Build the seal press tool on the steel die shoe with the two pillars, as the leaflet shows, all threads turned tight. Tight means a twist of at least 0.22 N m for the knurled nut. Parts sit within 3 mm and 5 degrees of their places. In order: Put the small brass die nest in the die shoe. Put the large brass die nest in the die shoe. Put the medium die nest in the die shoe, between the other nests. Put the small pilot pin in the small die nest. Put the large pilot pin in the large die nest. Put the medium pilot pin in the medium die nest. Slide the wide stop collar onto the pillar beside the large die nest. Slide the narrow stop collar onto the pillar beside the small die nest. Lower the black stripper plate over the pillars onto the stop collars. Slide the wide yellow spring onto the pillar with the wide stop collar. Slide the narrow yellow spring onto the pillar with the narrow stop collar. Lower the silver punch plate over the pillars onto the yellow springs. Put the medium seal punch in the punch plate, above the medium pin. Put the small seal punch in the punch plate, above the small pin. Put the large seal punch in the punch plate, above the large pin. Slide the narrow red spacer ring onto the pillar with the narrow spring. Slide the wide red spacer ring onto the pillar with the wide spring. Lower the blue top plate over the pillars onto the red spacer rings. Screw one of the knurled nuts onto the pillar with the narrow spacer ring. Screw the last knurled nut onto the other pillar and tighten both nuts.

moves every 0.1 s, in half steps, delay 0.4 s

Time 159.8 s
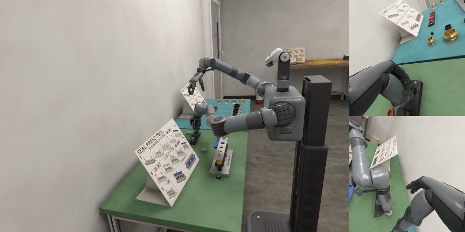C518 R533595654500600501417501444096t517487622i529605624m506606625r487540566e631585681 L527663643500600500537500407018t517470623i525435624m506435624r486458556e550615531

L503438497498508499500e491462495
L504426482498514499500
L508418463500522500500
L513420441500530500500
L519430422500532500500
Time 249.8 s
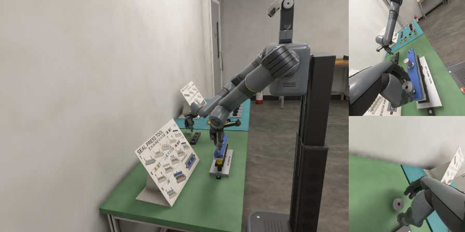C518 R514667654500600500462501592051t517513624i527581625m506581625r487540566e605583648 L545636515501600500501500400027t517474623i526430624m506430624r486458556e583527442

R501504503t500503499i500498499m500498499 L502508501499542502500
Rt500499500i500497499m500498499 L502504501502582501500
Rt500502499i500496499m500496499 L502504501503604499500
Rt501515497i499489499m500490498r500500498 L501504503503610499500
Rt502526493i499486497m500487496r500500497 L503502503502610501500
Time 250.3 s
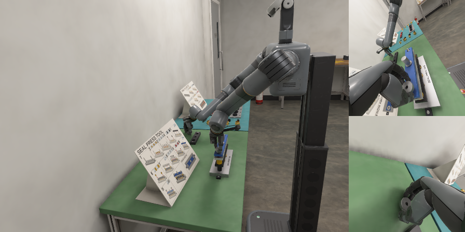C518 R512673654500600500462500592032t517523624i526571625m506571625r487540566e603585643 L545639515501600501496501400027t517474623i526430624m506430624r486458556e580530443

Rt503528491i499486496m500486495 L505502504502604501500e447534548
Rt503528491i499486496m500486495r500500497 L506502502500570500500
Rt503526492r500500497 L506502502498528499500t502478493i499510498m500509497
Rt503525493i499487497m500487496
Rt503522493i499489497m500489496r500500497
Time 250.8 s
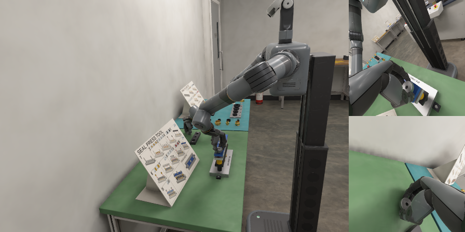C518 R512673654500600500462500592027t516525623i525568624m506569624r487540564e603585643 L544639515501600502416502445027t517474623i526431624m506430623r486458556e567540453

R503498499t502517496i499492498m500491498
R503486499t502514497i499493498m500493498r500501497 Lt501479494
R502472501500498500500t501511498i500494499m500494498 Lm500508498
R502462501502488501500t501510498i500495499 Li499509498
R503460497500480500500t501510498m500495498r500501499e519480544
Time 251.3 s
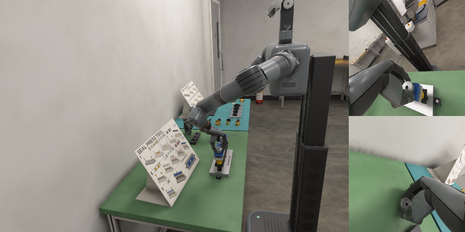C518 R512673654500600500462500592027t516524623i525567625m506568624r487540560e603585644 L544639515501600501407501464027t517475623i526431624m506431623r486458556e565541454

R506456494500472500500t501510498e524474550
R506452487500466500500r500501499e528474551
R513450481498464499500t501512497i500494498m500494498e529474552 Lt501480494
R516450478498464499500t502513497e531472548
R518452472500462500500t502514497m500493498e530472543 Lt501481494i500508498m500507497
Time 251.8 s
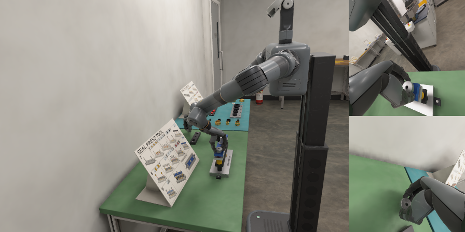C518 R513665653500600500452500588028t517523623i525568625m506569625r487542557e608581653 L544639515501600501407501464027t517475623i526431624m506431624r486458556e565541454

R519456468500462500500t502517496i499492498m500492497e527472538
R522460465498464499500t501518495i499491498m500491497 Lt501480494
R523464463498464499500 Lt501476493i499510498m500509497
R523468461500462500500 Lt502475492i499511497
R524470459500462500500t502517496
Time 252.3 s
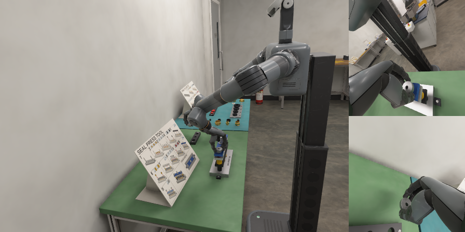C518 R516652647500600501425499566028t517524623i525568624m506568625r486543556e616574665 L544640515501600501407501464027t517475623i526431624m506431623r486458556e565541454

R524470457498462499500 Lt502475492
R527472456498462499500
R527474456500462500500e509470518
R527476456500464500500t501515496i499492498m500492497 Lt502477493i499509498
R525478456498464499500
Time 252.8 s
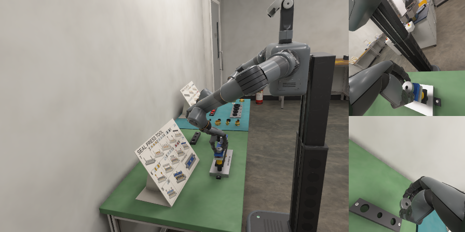C518 R522644638500600501408499540027t517524623i525568624m506569625r486543556e621569671 L544640515501600501407501464027t517475623i525432624m506431623r486458556e565541454

R528482454499462497500
R528482452500462500500 Lt501478494m500508498
R528482454500462500500
R528484452500462500500
R528484452500464500500t502517496 Lt502479494i500508498m500507497
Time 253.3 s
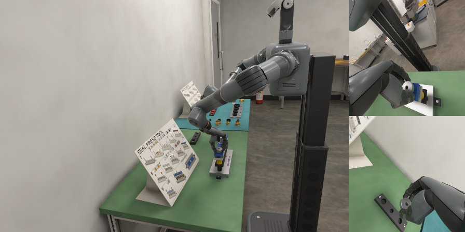C518 R529637624500600500400500502028t517524623i525568624m506568624r486543556e624561676 L544639515501600501407501464027t517475623i525431624m506431623r486458556e565541454

R528484452498464499500 Lt502480494
R528488452499462497500 Lm500507498
R528488452500462500500e481470500 Lt502479494
R528490452500464500500e478474497 Lt502477493i500509498m500508497
R528490454500464500500
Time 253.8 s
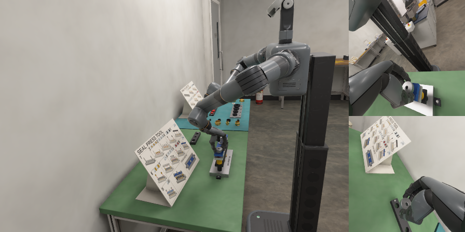C518 R537632611499600500406499467028t517524623i525568624m506568624r486543556e624556677 L544639515501600501407501464027t516475623i525431624m506431624r486458556e565541454

R529490450498462499500
R528492452501462498500
R531494451501462498500
R529494450500462500500
R528494452500464500500
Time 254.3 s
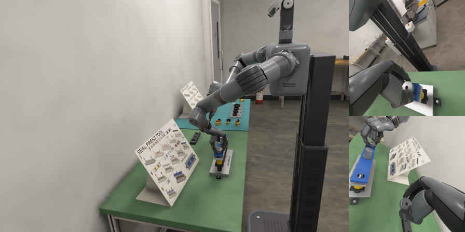C518 R544630598499600500423500436027t517524623i525568624m506568624r486543556e619550677 L544639515501600501407501464027t517475623i525431624m506431623r486458556e565541454

R529496450498464499500
R531498451498462499500t501516496
R528500452500462500500
R528502452500462500500
R528504452501464498500
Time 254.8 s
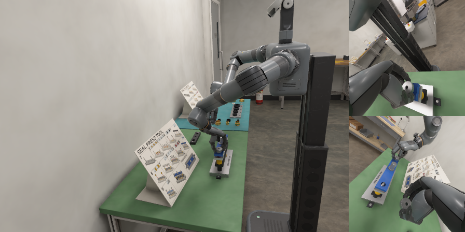C518 R552628585500600500450500413027t517524623i525568624m506568624r486543556e610545673 L544639515501600501407501464027t517475623i525431624m506431623r486458556e565541454

R528506452501464498500e454486462
R526512460500468500500e459490464
R519516468500472500500
R513518481500480500500
R505516491500488500500
